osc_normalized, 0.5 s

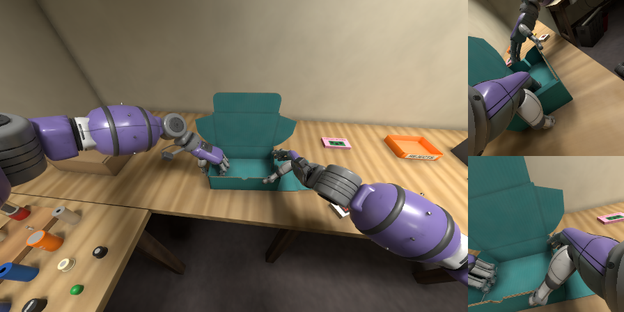R 503 -124 67, 29 65 -70, 91 -41 0, 96, tips 15 -17 120, 24 112 121, 4 111 122, -12 112 118. L 515 73 17, 1 -1 -100, 3 100 -1, 36, tips 15 -21 124, 21 -72 125, 4 -72 125, -12 -72 121. Base. Head 0 46. Camera 161 0 474, 69 0 -72, 0 -100 0

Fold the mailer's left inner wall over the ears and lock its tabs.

[0.004, 0.046, 0.006, 0.000, 0.000, 0.000, -1.00, 0.001, -0.006, 0.002, 0.001, 0.001, 0.006, -0.005, 0.012, 0.005, 0.000, 0.000, 0.000, 0.000, 0.000, 0.000, 0.000, 0.000, 0.000, 0.25, 0.000, 0.000, 0.000, 0.000, 0.000, 0.000, 0.000, 0.000, 0.000, 0.000, 0.000, 0.000, 0.000, 0.000, 0.000, 0.000, 0.000]
